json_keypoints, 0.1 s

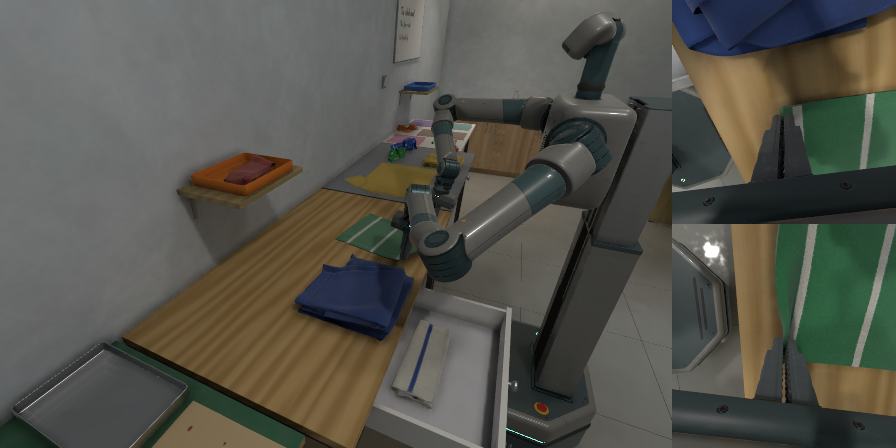R 452 -36 782, 16 10 -98, 98 -17 14, 5. L 485 201 781, 12 -12 -98, 98 -13 14, 3. Base. Camera 252 1247 1479, 38 -79 -48, -90 -43 -1
{"right": {"points": [432.7, -48.7, 899.3, 440.0, -34.2, 779.8, 464.0, -38.3, 783.3]}, "left": {"points": [470.3, 215.0, 899.4, 496.4, 199.1, 782.8, 474.1, 202.0, 779.6]}, "base": [0.0, 0.0, 0.000]}

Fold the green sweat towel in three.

{"right": {"points": [430.8, -48.3, 898.9, 438.2, -34.0, 779.4, 461.8, -38.0, 782.8]}, "left": {"points": [469.2, 215.1, 899.4, 493.8, 199.5, 782.5, 474.1, 202.0, 779.8]}, "base": [0.1, 0.0, 0.000]}
